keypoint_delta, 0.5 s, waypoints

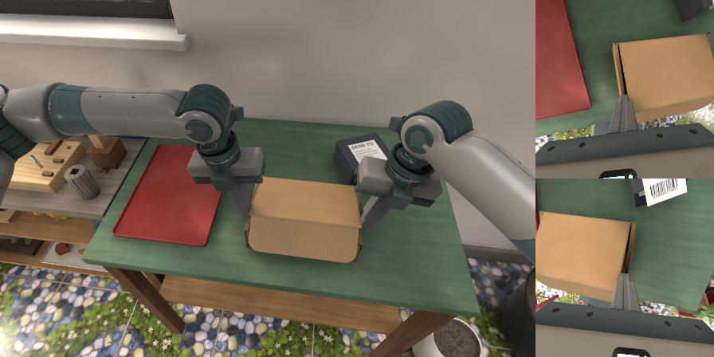R 181 552 333, -16 99 3, 97 17 -16, 0. L -63 552 370, 16 99 -2, 98 -17 -15, 0. Camera 665, -2 77 64, 100 3 0

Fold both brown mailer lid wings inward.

R510501499498499499498499499 L490501504507498497498500499
